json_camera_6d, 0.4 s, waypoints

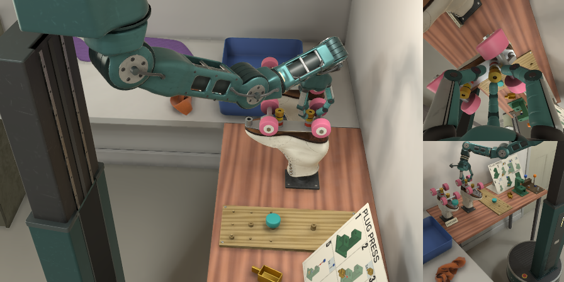R 286 -90 1622, 2 77 64, 35 59 -73, 34, tips 0 -25 153, 22 13 152, -22 13 153. Base. Camera 1261, -2 -77 -64
{"arm": {"position": [0.286, -0.090, 1.622], "rotation": [0.938, -0.235, 0.255, 0.347, 0.595, -0.725], "gripper": 0.034, "thumb": [0.000, -0.025, 0.153], "index": [0.022, 0.013, 0.152], "middle": [-0.022, 0.013, 0.153]}, "base": [0.000, 0.000, 0.000]}

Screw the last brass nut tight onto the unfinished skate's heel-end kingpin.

{"arm": {"position": [0.287, -0.087, 1.618], "rotation": [0.815, -0.381, 0.437, 0.580, 0.517, -0.630], "gripper": 0.032, "thumb": [0.000, -0.025, 0.152], "index": [0.022, 0.013, 0.152], "middle": [-0.021, 0.012, 0.152]}, "base": [0.000, 0.000, 0.000]}
